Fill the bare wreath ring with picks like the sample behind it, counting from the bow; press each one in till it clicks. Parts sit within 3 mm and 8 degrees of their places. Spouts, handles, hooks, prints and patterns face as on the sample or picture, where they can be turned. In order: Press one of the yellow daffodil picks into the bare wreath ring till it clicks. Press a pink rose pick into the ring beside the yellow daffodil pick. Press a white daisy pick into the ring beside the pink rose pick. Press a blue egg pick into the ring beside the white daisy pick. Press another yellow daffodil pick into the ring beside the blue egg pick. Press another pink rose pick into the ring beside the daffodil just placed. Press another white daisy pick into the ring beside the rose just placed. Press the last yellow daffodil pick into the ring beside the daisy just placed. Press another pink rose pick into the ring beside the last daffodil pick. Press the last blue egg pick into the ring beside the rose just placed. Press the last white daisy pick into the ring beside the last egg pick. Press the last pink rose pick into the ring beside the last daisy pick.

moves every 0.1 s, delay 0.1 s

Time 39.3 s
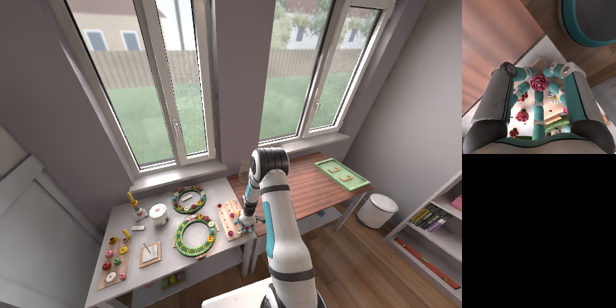C535 R525733381500600500403500474032t500476647i524492646m515520647r486519647l477492646e530576342

R500492499t500501500i496502500m501500500r503496500l504501500
R500484499t500499499i500499500m500500499r500499499l504501500
R499474499t500506497i494502497m495493496r505494496l505502497
R496468498t500515493i482506490m487483490r512484489l516506490
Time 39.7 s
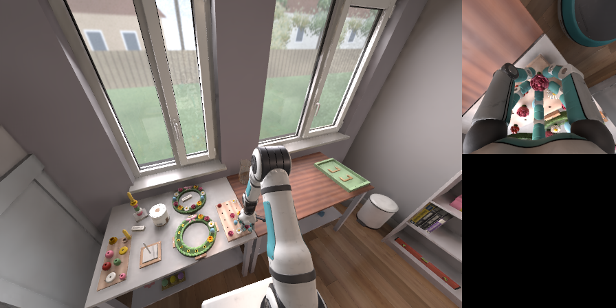C535 R525728381500600500403500474031t500476647i523492647m515520647r487518647l479493647e530574340

R482470491t500519491i476508486m485480487r514480486l521507487
R466477485500499500500i478508487
R455487480m487481488
R451495478
